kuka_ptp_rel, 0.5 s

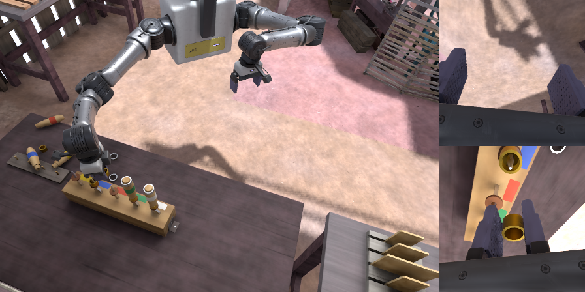R joints 76 56 -48 55 66 -110 -83, 570 -599 204, -2 2 -100, -96 26 2, 24. L joints 104 18 -85 103 105 -96 86, 448 3 277, 0 0 -100, 0 -100 0, 94. Torso joints 260. Base. Camera 1151 -518 983, -53 32 -79, 45 89 6

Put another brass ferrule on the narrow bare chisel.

R: PTP_REL {A1 2.42, A2 -5.47, A3 -1.33, A4 -9.87, A5 -3.25, A6 3.34, A7 -2.98}
R: GRIP(0.4)
L: PTP_REL {A1 0.01, A2 -0.01, A3 0.00, A4 -0.07, A5 -0.02, A6 -0.02, A7 -0.06}
